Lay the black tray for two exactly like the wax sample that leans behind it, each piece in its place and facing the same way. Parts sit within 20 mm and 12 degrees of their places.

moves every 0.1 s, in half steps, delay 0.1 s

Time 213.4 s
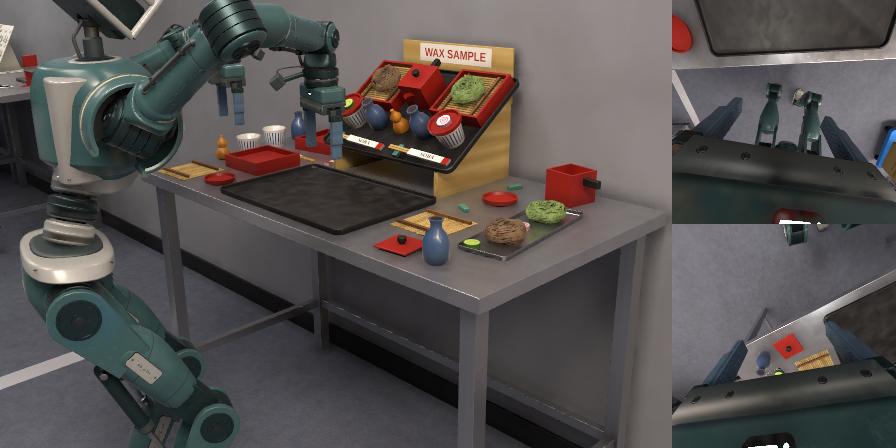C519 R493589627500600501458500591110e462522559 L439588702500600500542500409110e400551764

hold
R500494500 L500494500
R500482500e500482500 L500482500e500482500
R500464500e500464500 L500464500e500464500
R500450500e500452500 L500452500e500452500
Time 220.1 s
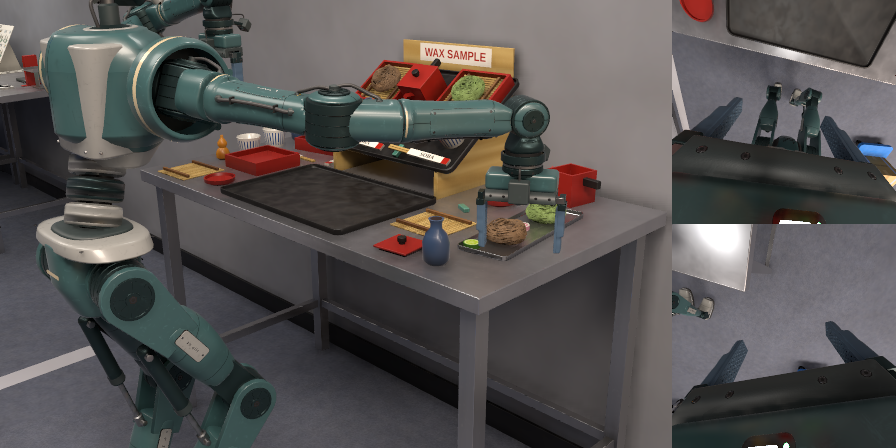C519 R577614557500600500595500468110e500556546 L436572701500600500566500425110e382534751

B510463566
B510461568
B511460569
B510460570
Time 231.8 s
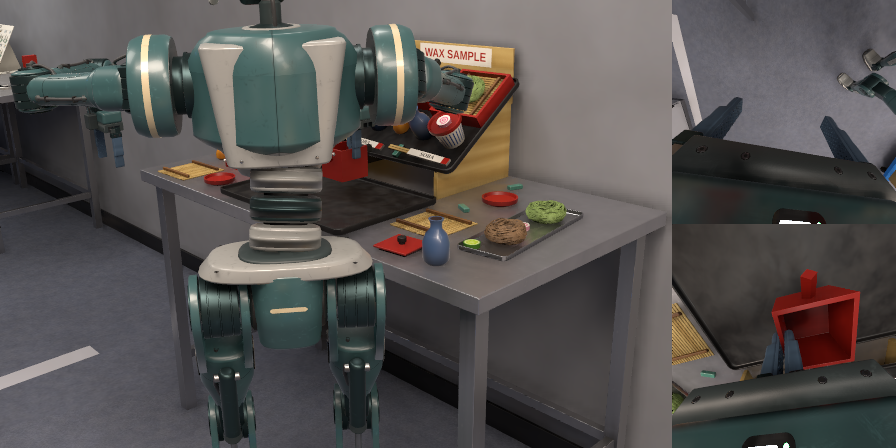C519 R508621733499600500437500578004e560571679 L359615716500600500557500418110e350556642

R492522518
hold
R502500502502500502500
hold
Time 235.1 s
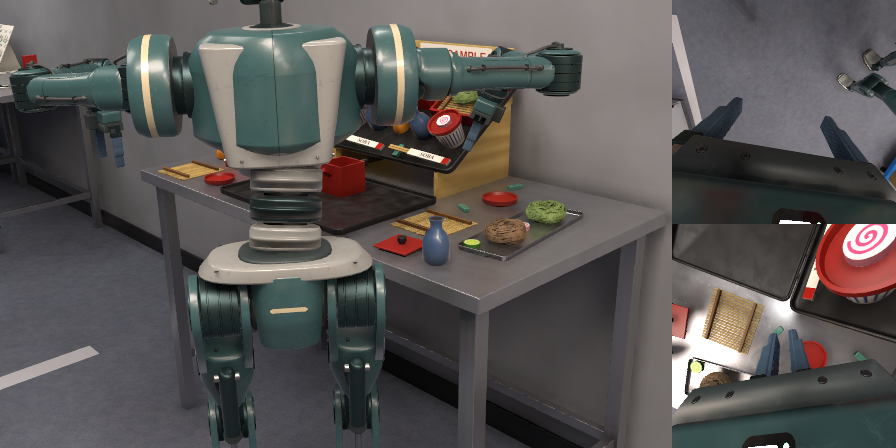C519 R582612708462591517539499592014e606553624 L359615716500600500557500418110e350556642

R605548558514566520500
R599548574516566520500
R586552593516566518500
R574554601518562514500
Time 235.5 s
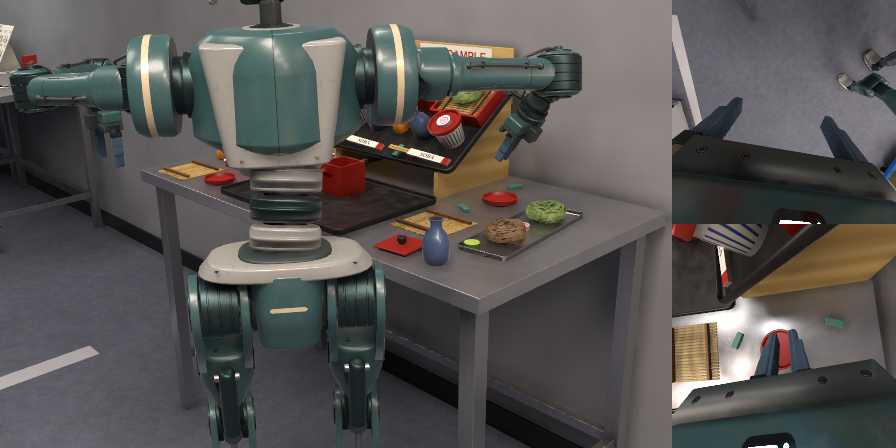C519 R601620720462583541573500568014e606555625 L359615716500600500557500418110e350556642

R554554597516550510500
R537554583514540506500e473550558
R519548560510526504500
R509538540506516502500
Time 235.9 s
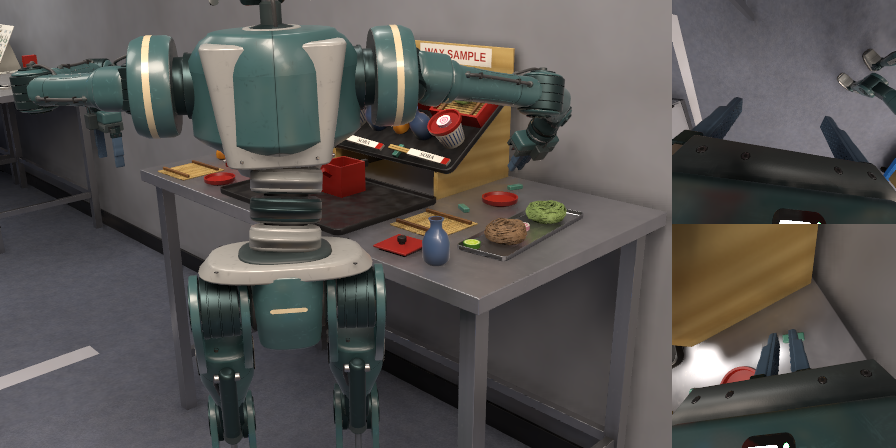C519 R612632738474575560592501539014e601566637 L360615716500600500557500418110e350556642

R498524530504508500500
R490510528
R490500524
R492500516
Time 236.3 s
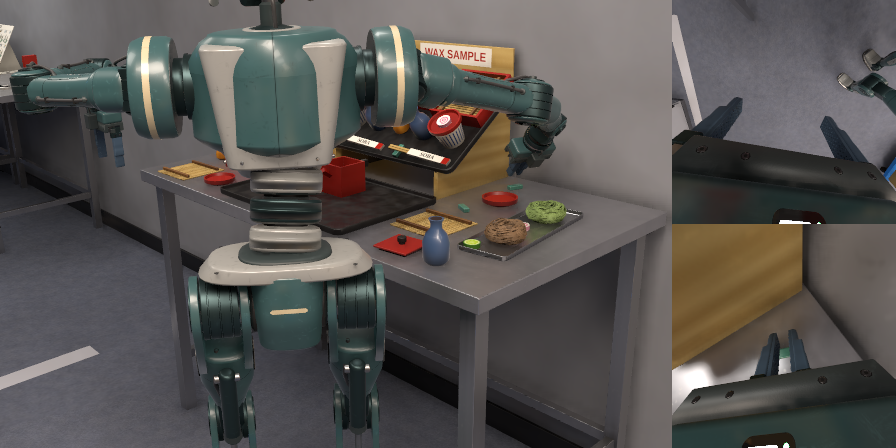C519 R612636744476573564594501534014e597571643 L359615716500600500557500418110e350557642

hold
R498500502
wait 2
R496510500
R494522500
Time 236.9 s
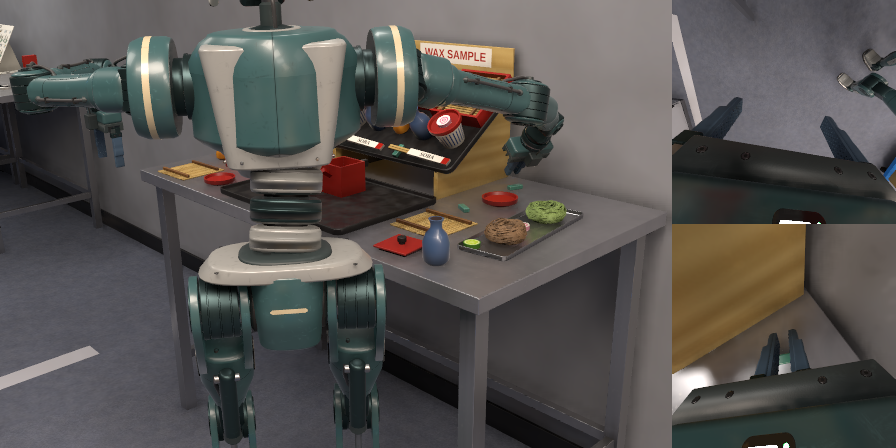C519 R612636745476574564594500534014e596572645 L359615716500600500557500418110e350557642

R496530500
R500530500
R498528500500498500500
R500522498
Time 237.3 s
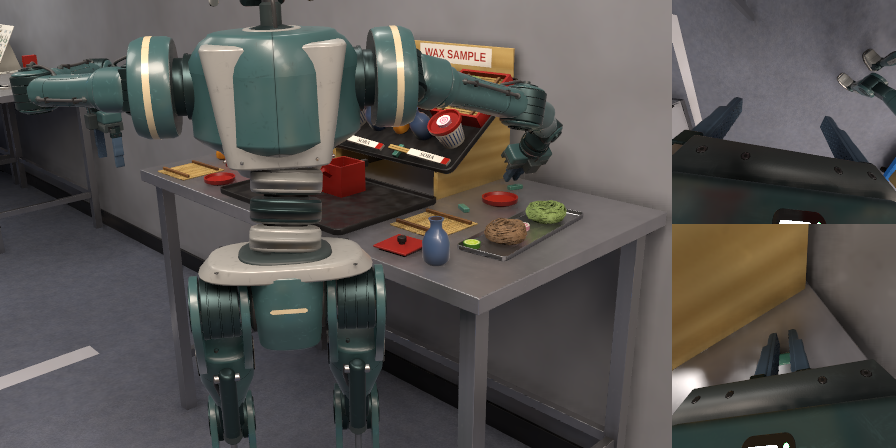C519 R611641745476574563594501534014e594575646 L359615716500600500557500418110e350557642

R504512490
R510504478
R515500464
R515502456
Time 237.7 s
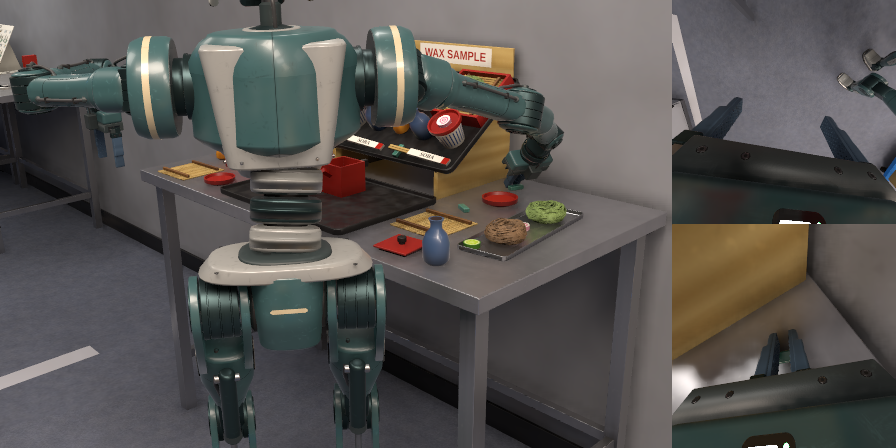C519 R612644743476573563594500535014e594576645 L359615716500600500557500418110e350557642

R517502454
R517502454
R515502460
R512502470
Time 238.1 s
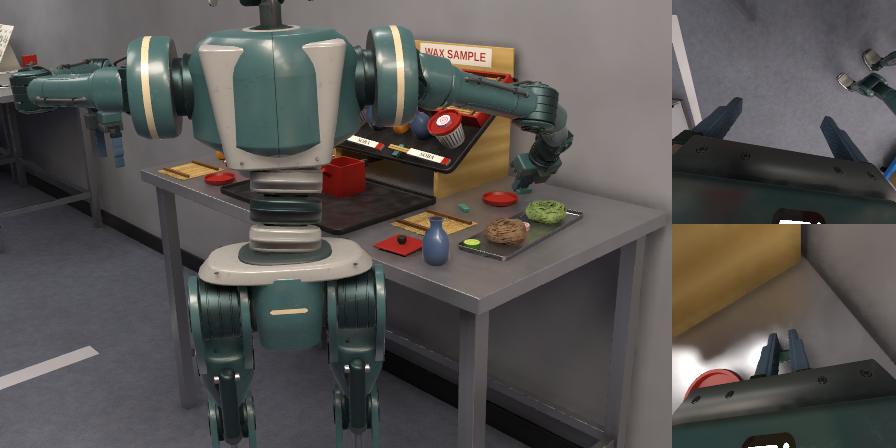C519 R615643734476573564594500535014e599573637 L359615716500600500557500418110e350557642

R504498488
R498492506498500500522
R492474516
R492458518
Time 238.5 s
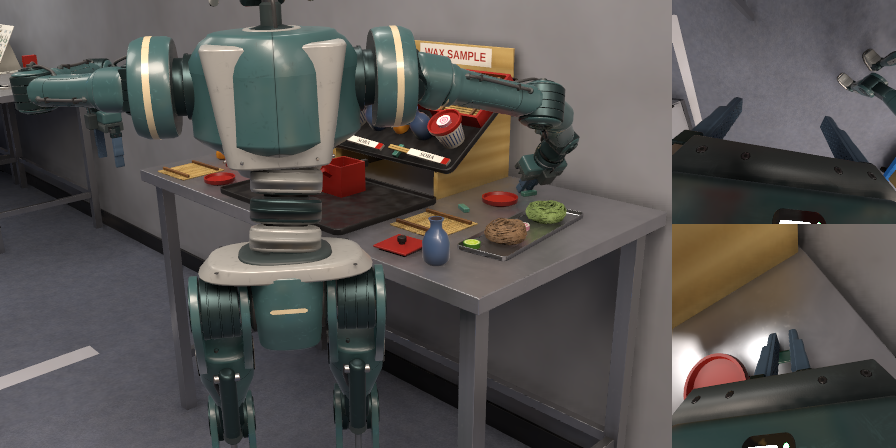C519 R616642732476574563594500535024e601570635 L360615716500600500557500418110e350557642

R496448508496492498500
R496450496490482496500
R498448486484468490500
R498448482478454486500
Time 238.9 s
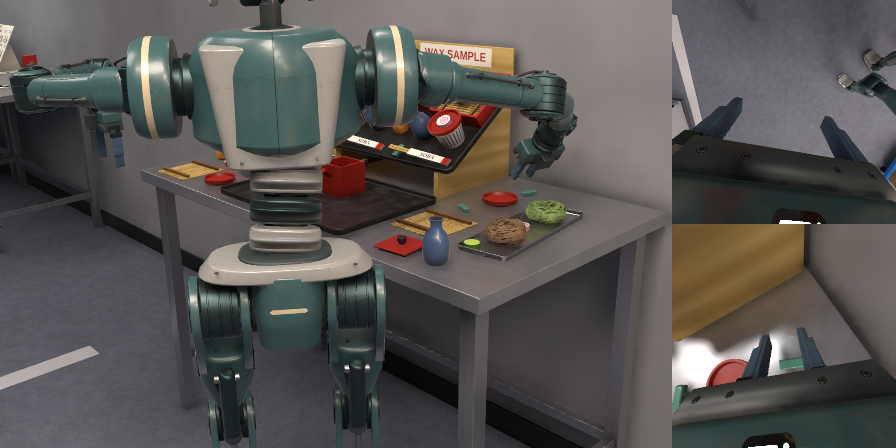C519 R615633733474576559591500541037e602567635 L359615716500600500557500418110e350557642

R498446482472442480500
R500446484470436474500
R502452484472432470500
R504462484475432466500
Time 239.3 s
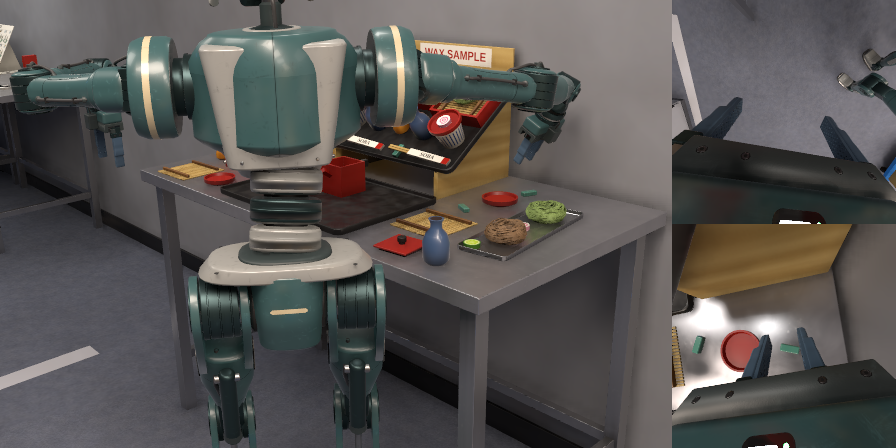C519 R615622729467589533569499572037e598564645 L360615716500600500557500418110e350557642

R506470486481432462500
R508476490485432460500
R508488492489432460500
R508502494493432460500
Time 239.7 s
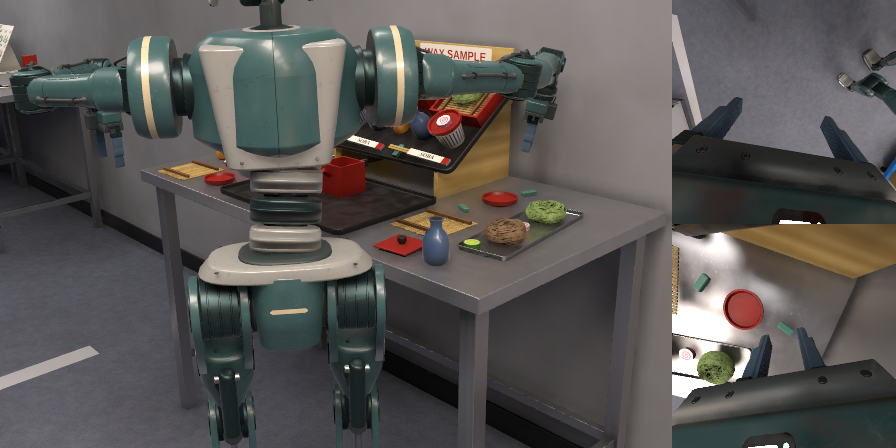C519 R616616726483598507527498596037e593560654 L359615716500600500557500418110e350557642

R510530496499432460500
R510558498503436462500
R508580500506452470500
R504586500504470482500
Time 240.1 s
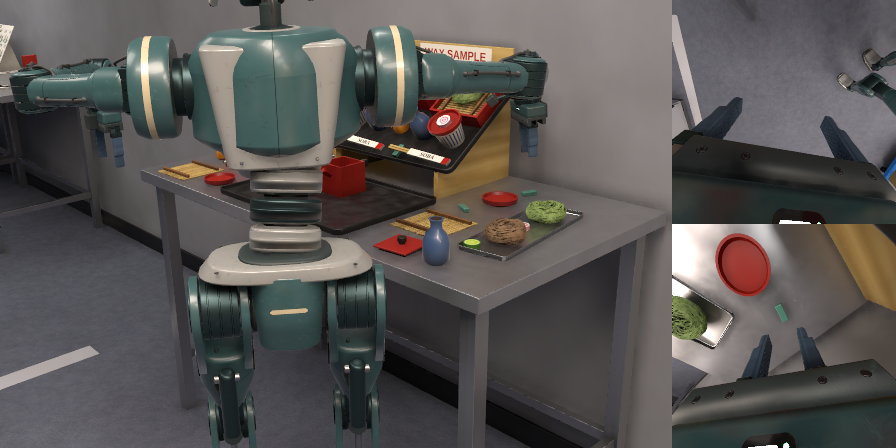C519 R618621725511599503479499598037e596560650 L359615716500600500557500418110e350557642

R502572500502486492500
R500552500
R500526500502500500500
hold
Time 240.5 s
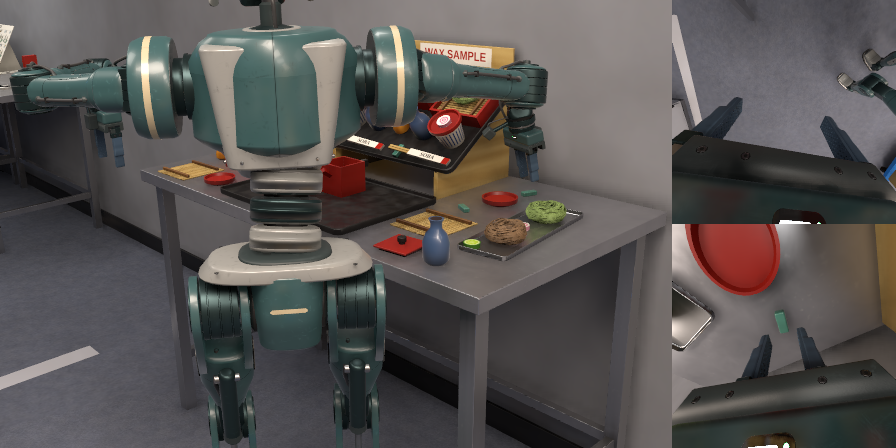C519 R619636725519598507465500594037e596565649 L360615716500600500557500418110e350557642

hold
hold
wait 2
R500500502
hold
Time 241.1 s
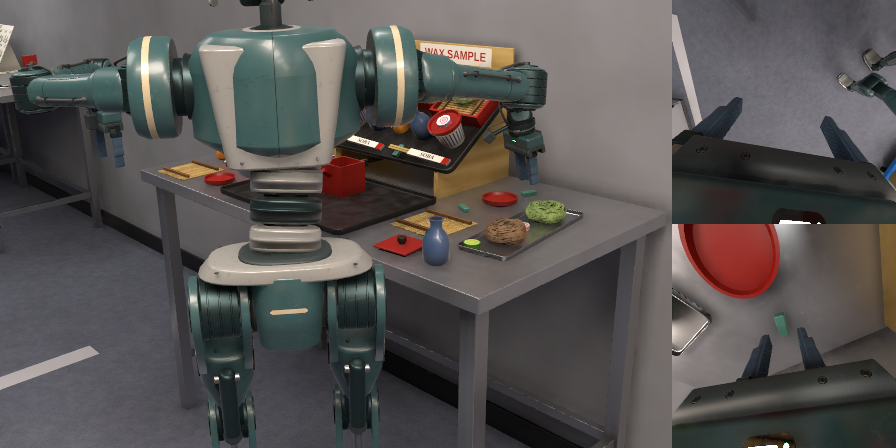C519 R619637725519598508465499594037e596565649 L359615716500600500557500418110e350557642

hold
hold
R504510498
R506522498498500500500
R506530498
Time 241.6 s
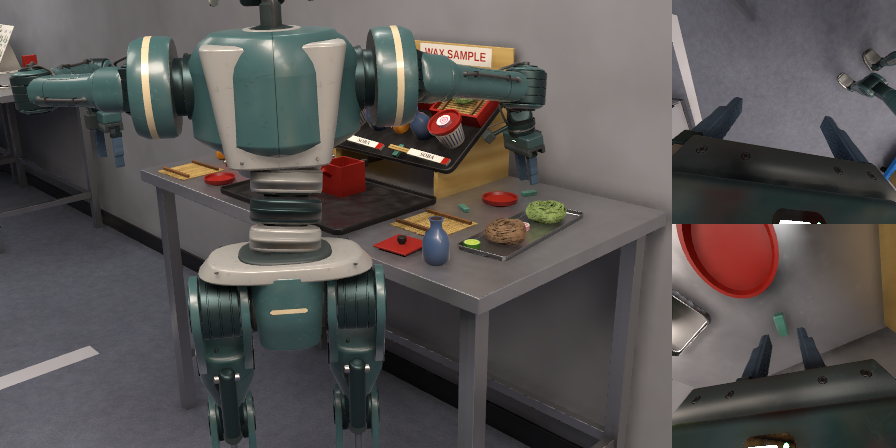C519 R619638725519598508465499594037e595566650 L359615716500600500557500418110e350557642

R502530500
R500528498
R500522500500500500475
R502512500
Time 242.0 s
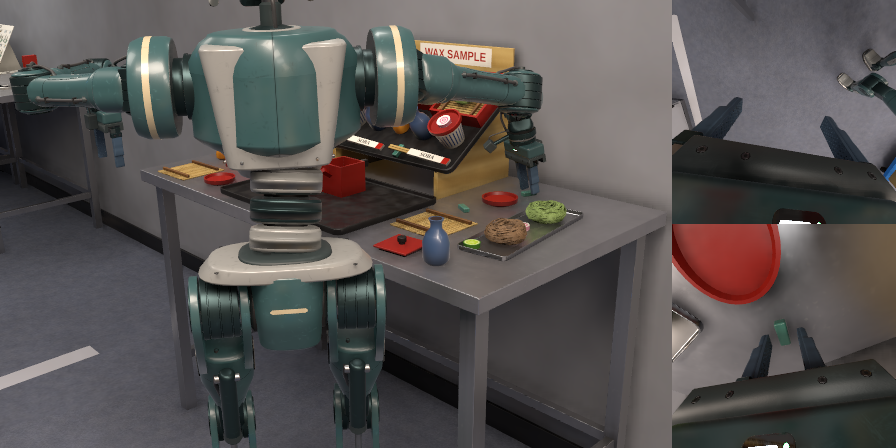C519 R619644725519598507465500594037e594568651 L359615716500600500557500418110e350557642

R500504500
hold
hold
hold
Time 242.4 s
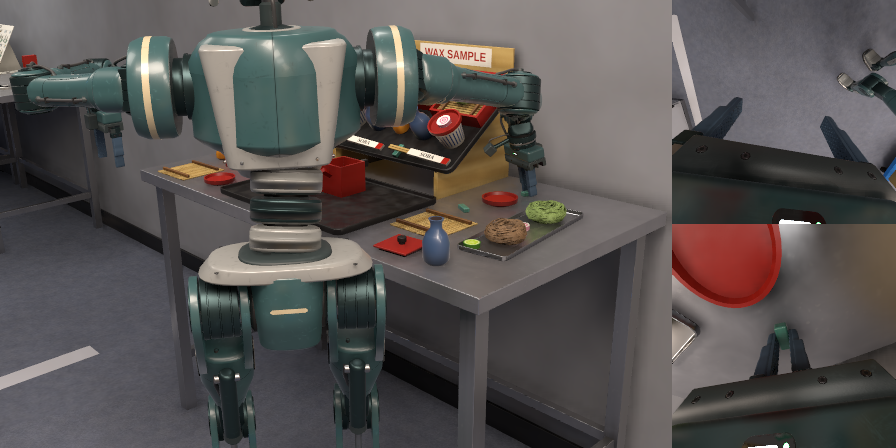C519 R620645725519598507466500594015e593569651 L359615716500600500557500418110e350557642

R500500500500500500495
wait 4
R500482500
R498464498e512476490
R490454484
R477458464500504500500
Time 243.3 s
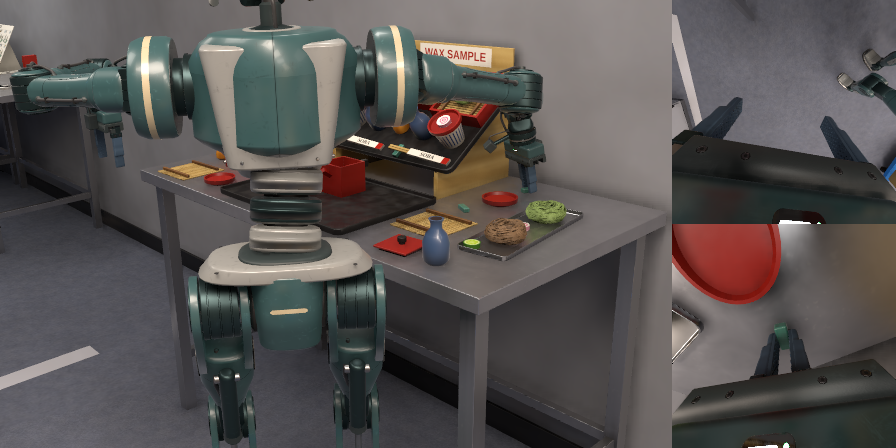C519 R620642725519598507465500594015e595567650 L360615716500600500557500418110e350557642

R459464443500510500500
R437468425500516502500
R415472419498528502500
R399474422498540502500
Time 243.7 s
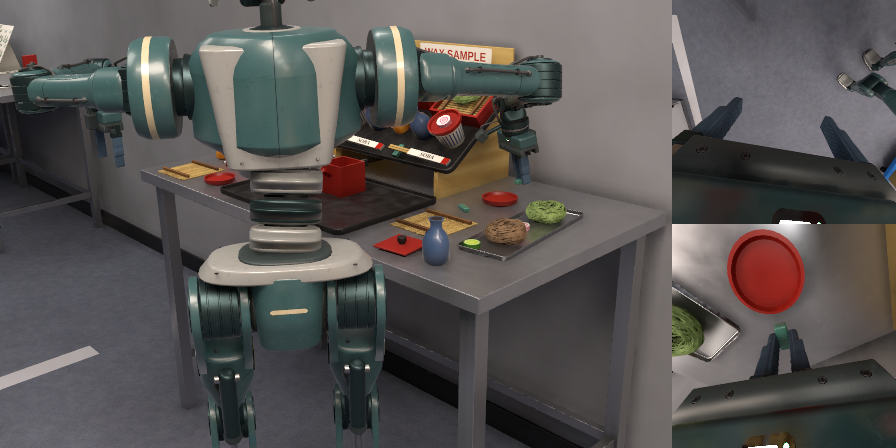C519 R611634714520598507471499596015e602560638 L360615716500600500557500418110e350557642

R387478434498550500500
R379482444498556500500
R371488456498562500500
R367496466498568502500
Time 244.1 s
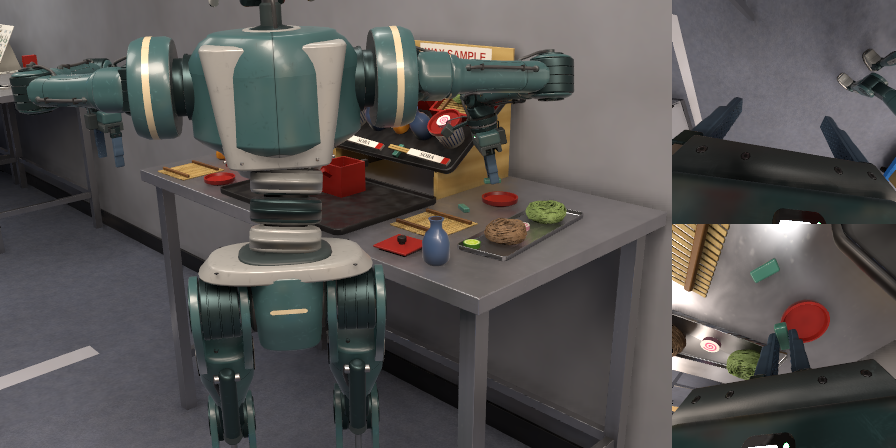C519 R589629700520598500504500600015e604557632 L359615716500600500557500418110e350557642

R364502476498574502500
R362506482500576500500e465528571
R362506488500576500500
R360506494500578500500
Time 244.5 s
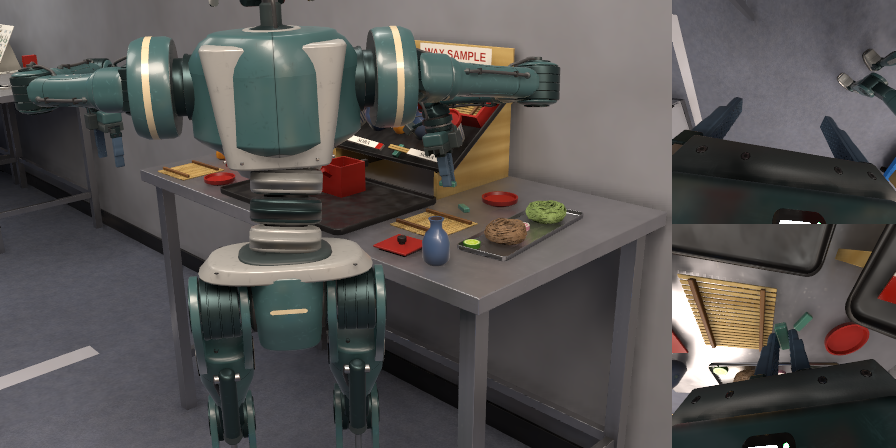C519 R557629694516598488558500581015e597564647 L360615716500600500557500418110e350556642

R362508498500582500500
R362510502500582500500
R362510506500582502500
R362510510500584502500
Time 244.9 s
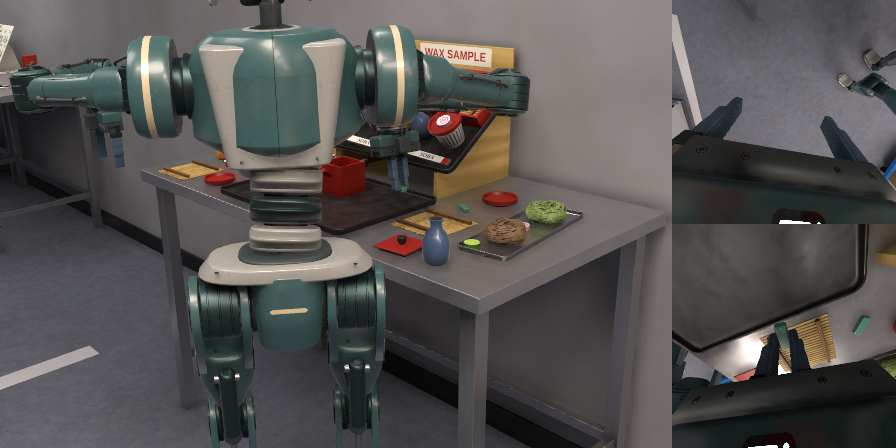C519 R532630694508598481590501543015e587571659 L359615716500600500557500418110e350557642

R362510514500584500500e423530555
R362512516500584500500
R364512520502584500500
R368512522502584500500
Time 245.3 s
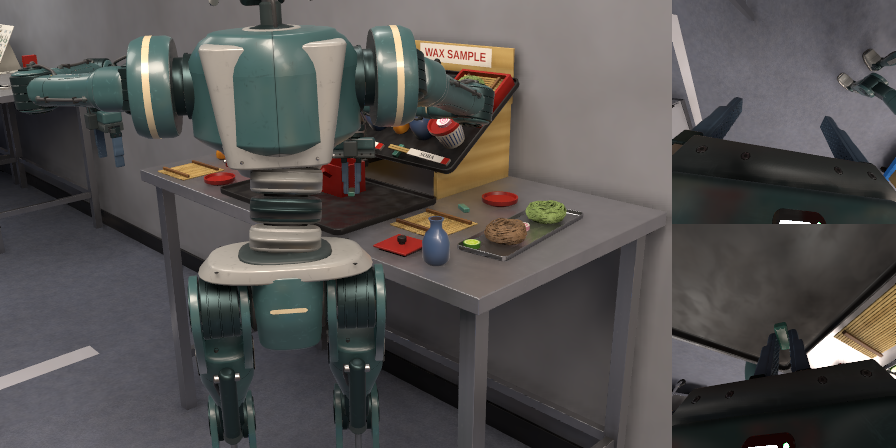C519 R499633697494598480597501478015e566579673 L359615716500600500557500418110e350556642

R380512524502576500500
R396514522500566500500
R422514517502550502500
R448512513502536502500
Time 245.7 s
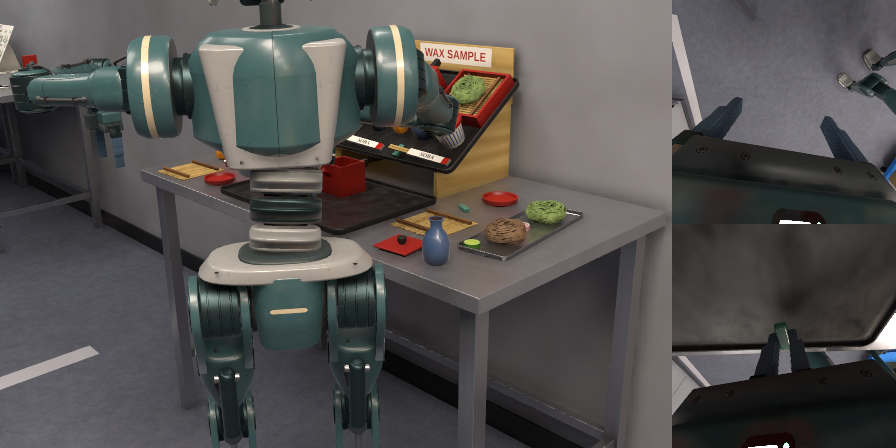C519 R476635701485598484574500433015e550584677 L359615716500600500557500418110e350557642

R474508508502520500500
hold
R500500500500500500500
R502500500
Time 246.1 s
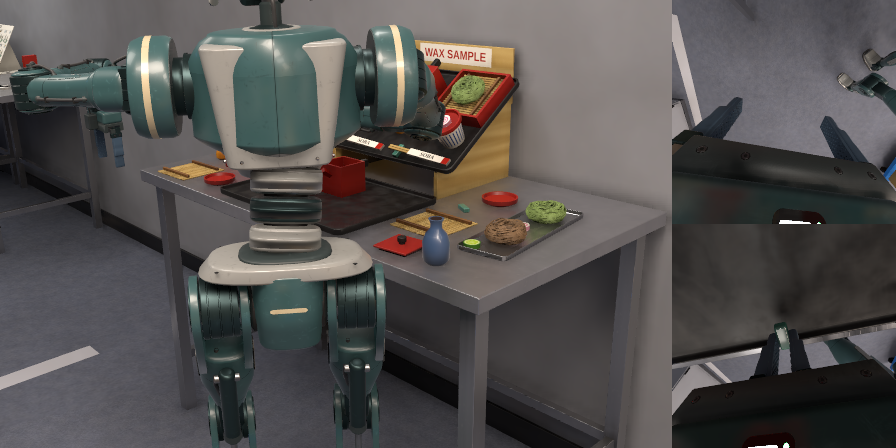C519 R471637703483598487565501424015e548585678 L359615716500600500557500418110e350557642

R500504500
R502522500
R502538498498500500500
R502536498
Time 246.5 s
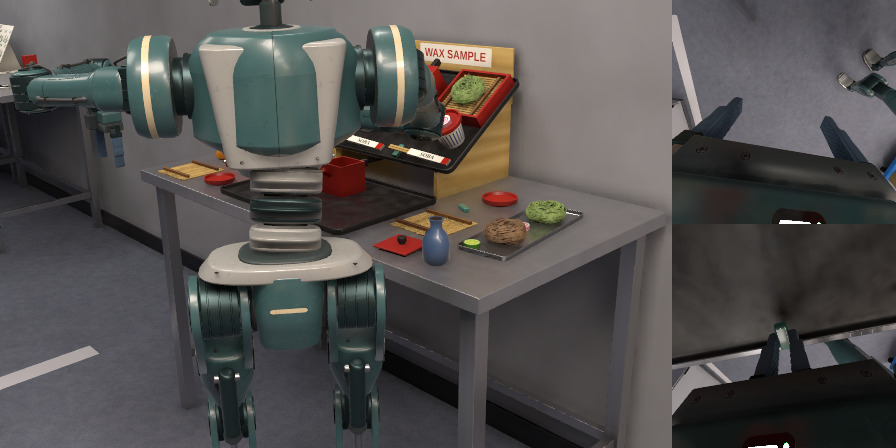C519 R471638703483598487565501424015e548586677 L359615716500600500557500418110e350557642

R500524500500502500513
R500512500
R500504498500500500500
hold
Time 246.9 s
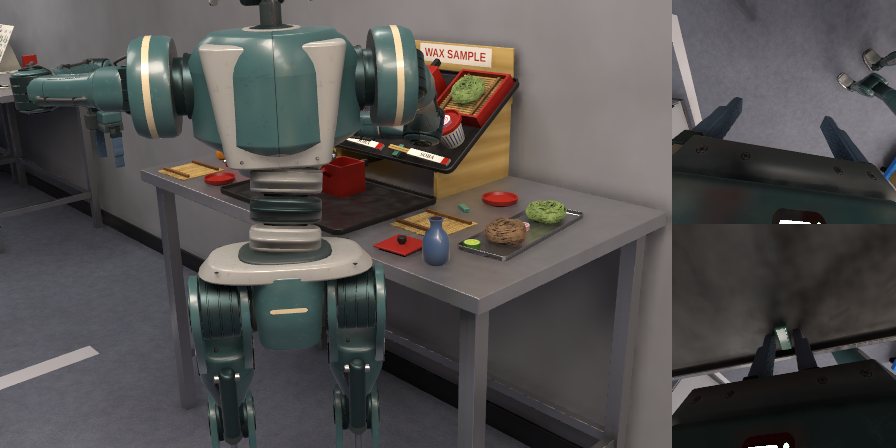C519 R471644702483598487564501424028e547588676 L359615716500600500557500418110e350556642

R500500500
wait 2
R500478500
R504456500
R520448498502504500500
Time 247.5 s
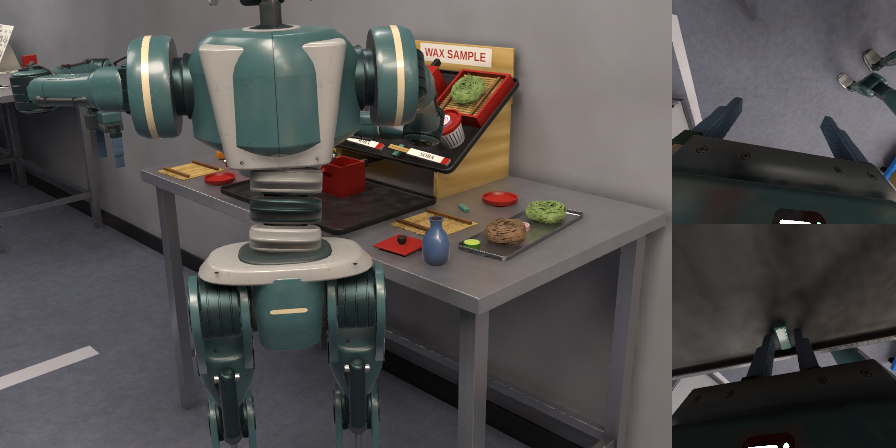C519 R471641702483598486565501424028e548586677 L359615716500600500557500418110e350557642

R540454493502508498500
R570454489502514496500
R594454482502518494500
R612458480504520494500
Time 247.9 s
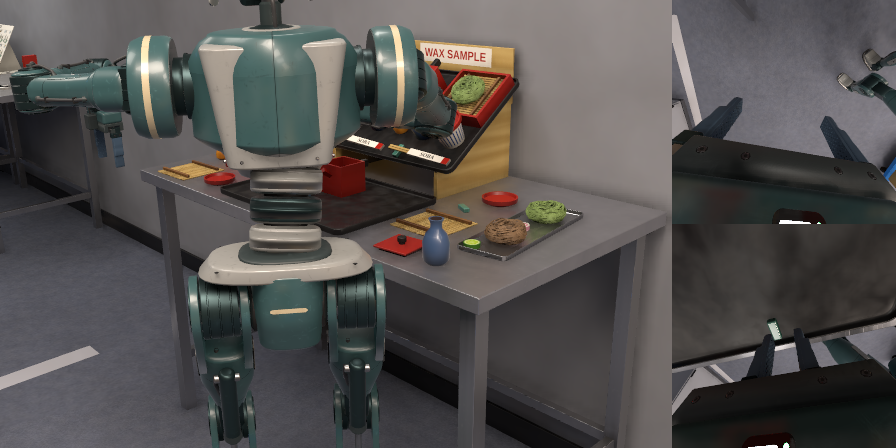C519 R479632701484598489560501420028e556583676 L359615716500600500557500418110e350557642

R620462478504522494500
R624464476502524494500
R626464476502524492500
R626466476502524492500
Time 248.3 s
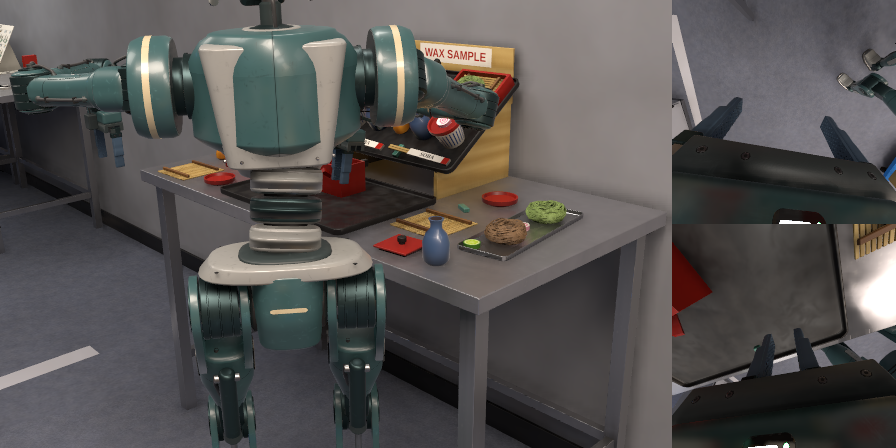C519 R503624697486599494547502412028e577577666 L359615716500600500557500418110e350557642

R628468478502524492500
R628470476500524492500
R628470476500522492500
R628470476502522492500
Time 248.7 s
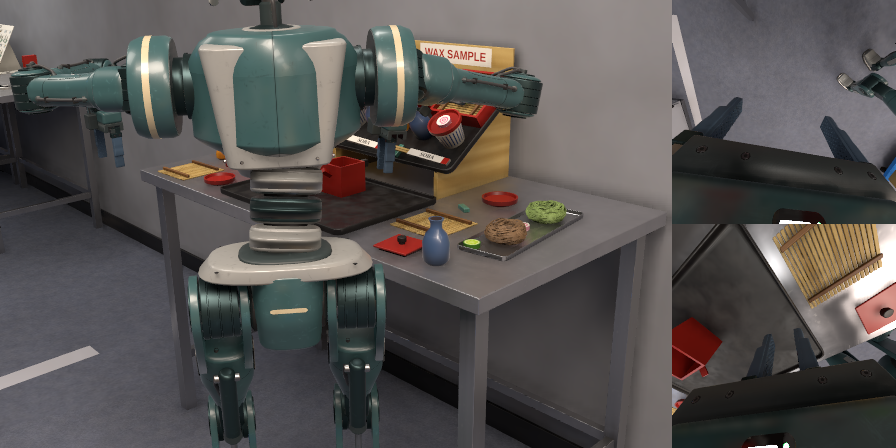C519 R533616691492600498529501404028e598565644 L359615716500600500557500418110e350557642

R626472476502524492500
R616474478500522492500
R600474482500518492500
R574476487500514494500
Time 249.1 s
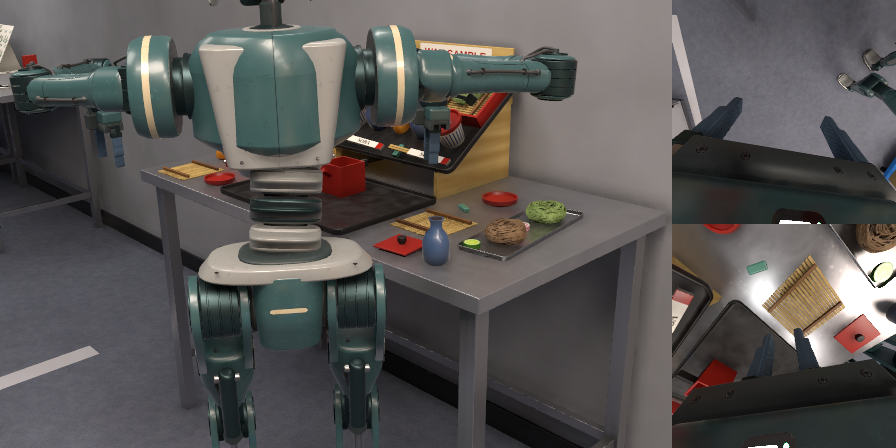C519 R555611687496600500515501401028e605555629 L360615716500600500557500418110e350557642

R548478491500508496500
R524486498500504498500
hold
R500500500
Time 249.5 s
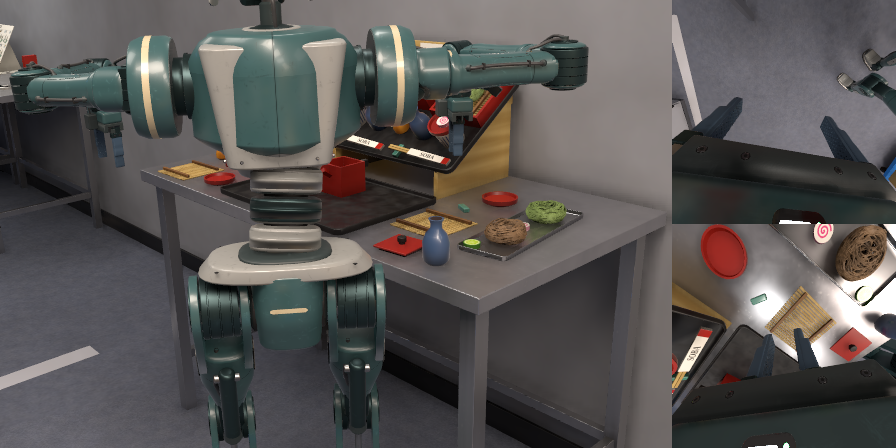C519 R567606685499600501509501400028e607550620 L359615716500600500557500418110e350557642

hold
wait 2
B501501499
B502503497
B503506494
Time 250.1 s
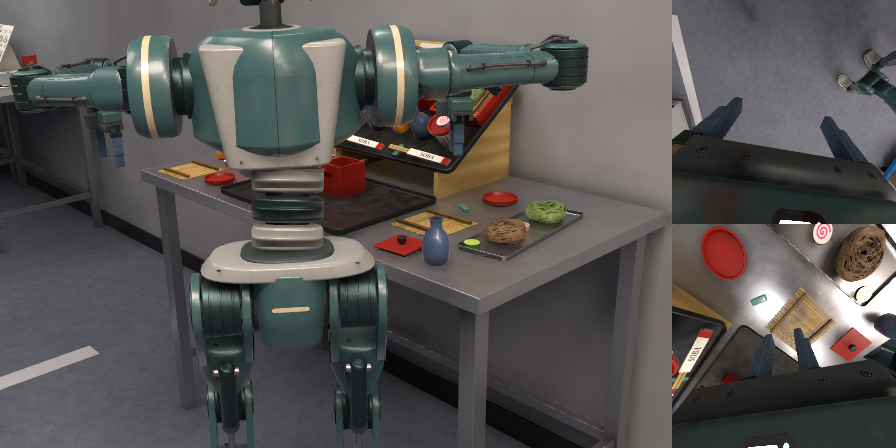C519 R567606685499600501508501400028e607550621 L360615717500600500557500418110e350557642

B505509490
B506512486
B508514482
B510517479
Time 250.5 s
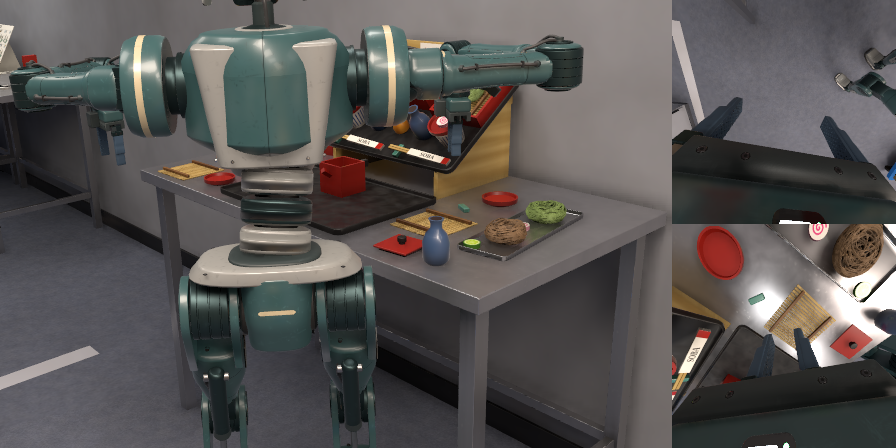C519 R565606683499600501505501400028e604550619 L359615722500600500555500416110e348556647

B512520477
B513523474
B514525470
B516528467
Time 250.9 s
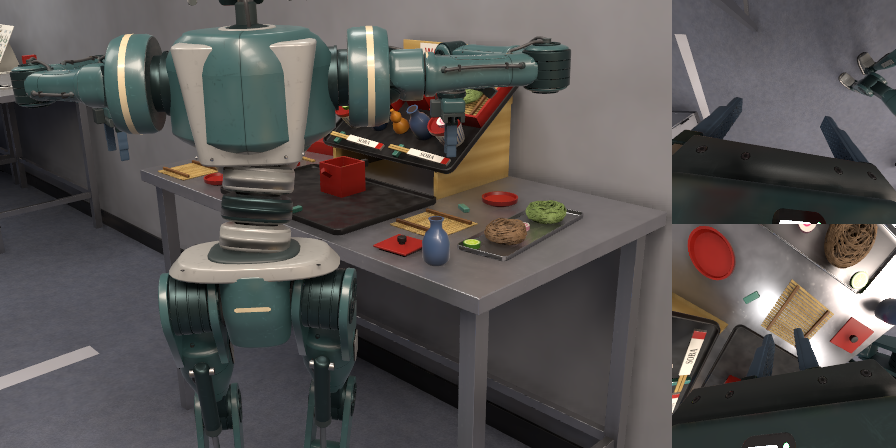C519 R563606681500600501498501400028e597550614 L360615734500600500548500413110e343557659

B517530465
B518532463
B519533461
B521535458
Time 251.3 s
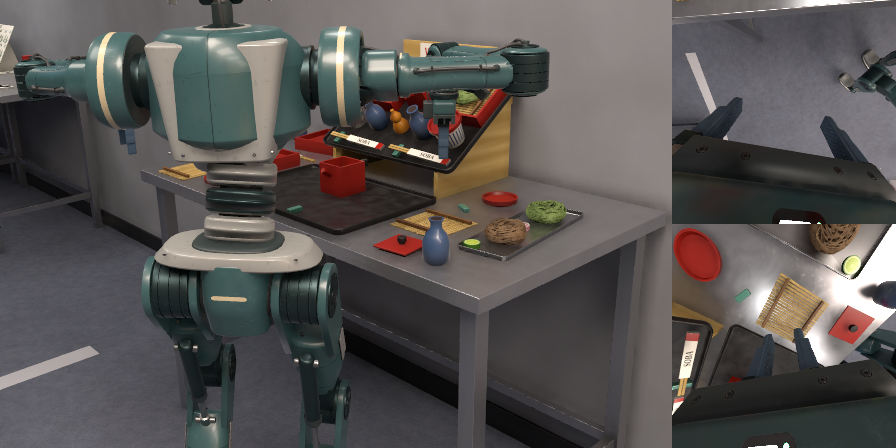C519 R557606677500600501486501401028e582550606 L362615754500600500538500407110e337557683

B522536457
B523537455
B523538454
B523539453
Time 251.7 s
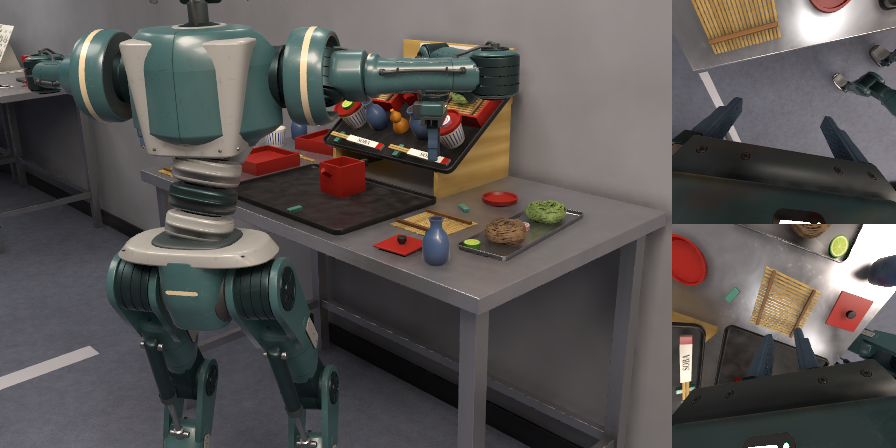C519 R552606674500600501475501403028e571550601 L367615773500600500527500404110e334557702

B523540453
B524541452
B524541452
B524540452
